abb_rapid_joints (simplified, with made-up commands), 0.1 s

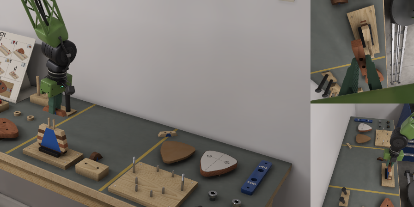R joints -9 28 126 18 27 -103, 655 131 163, -2 14 -99, -99 -11 0, 17. Torso joints 684. Base. Camera -346 -1028 883, 74 53 -41, 60 -80 4
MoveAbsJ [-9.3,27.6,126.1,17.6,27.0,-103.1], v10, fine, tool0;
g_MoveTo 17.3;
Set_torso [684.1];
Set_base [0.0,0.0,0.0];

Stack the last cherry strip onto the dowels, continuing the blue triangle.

MoveAbsJ [-8.9,26.9,128.3,18.7,25.5,-104.5], v150, fine, tool0;
g_MoveTo 0.0;
Set_base [0.0,0.1,0.0];
